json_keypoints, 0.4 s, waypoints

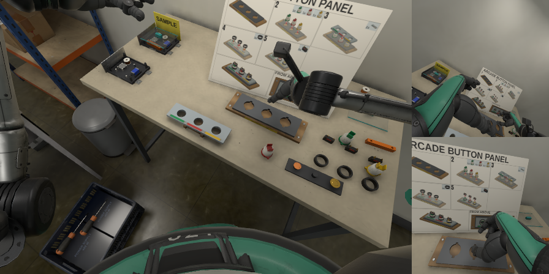R 464 -267 100, 38 26 -89, 59 -81 1, 19, tips 15 23 124, 16 71 126, 6 44 74, -10 40 66, -21 39 59. L 517 41 337, -20 -91 -36, -98 19 7, 96, tips 15 12 123, 21 -106 124, 4 -106 125, -13 -107 122, -28 -104 102. Base. Camera 106 -11 523, 50 -8 -86, -14 -99 1
{"right": {"points": [418.0, -298.9, 206.4, 452.0, -251.4, 99.7, 475.2, -283.2, 100.2], "thumb": [14.9, 22.8, 124.5], "index": [15.5, 70.6, 125.5], "middle": [6.2, 43.8, 74.2], "ring": [-9.8, 40.0, 65.6], "little": [-21.1, 39.3, 59.2]}, "left": {"points": [541.0, 150.5, 380.7, 460.1, 52.2, 341.0, 573.7, 30.3, 333.3], "thumb": [15.0, 12.0, 123.1], "index": [21.1, -105.7, 124.2], "middle": [4.0, -106.2, 125.3], "ring": [-12.6, -106.9, 121.5], "little": [-28.1, -104.4, 102.2]}, "base": [0.0, 0.0, 0.000]}

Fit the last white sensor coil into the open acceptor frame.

{"right": {"points": [418.3, -298.4, 206.6, 452.2, -251.0, 99.8, 475.3, -282.6, 100.3], "thumb": [15.1, 22.9, 124.5], "index": [15.4, 70.7, 125.5], "middle": [6.1, 43.8, 72.6], "ring": [-9.8, 39.9, 65.6], "little": [-21.6, 39.4, 58.6]}, "left": {"points": [540.9, 151.5, 380.4, 460.1, 53.1, 340.8, 573.8, 31.3, 333.1]}, "base": [-14.0, -18.7, -0.147]}
